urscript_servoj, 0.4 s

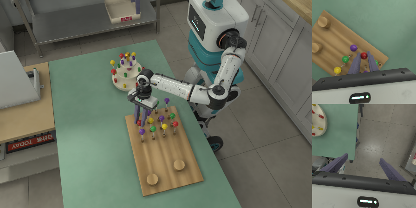R joints 111 79 -87 107 -78 112 -150, 370 -420 232, 0 0 -100, 0 -100 0, 128. L joints 87 53 -85 92 73 -90 81, 549 350 100, 19 18 -97, 68 -74 0, 25. Torso joints 321. Base. Camera 676 1048 1148, -18 -59 -79, -96 29 0
servoj([1.9446, 1.3863, -1.5150, 1.8711, -1.3693, 1.9521, -2.6154]) # right
rq_move(0) # right
servoj([1.5228, 0.9237, -1.4903, 1.6019, 1.2823, -1.5724, 1.4124]) # left
rq_move(205) # left
set_torso([0.321])
set_base([0.000, 0.000, 0.0000])

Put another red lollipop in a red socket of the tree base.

servoj([1.9436, 1.3884, -1.5155, 1.8729, -1.3700, 1.9503, -2.6160]) # right
servoj([1.6259, 0.9153, -1.4762, 1.5870, 1.3451, -1.6628, 1.3872]) # left
rq_move(217) # left
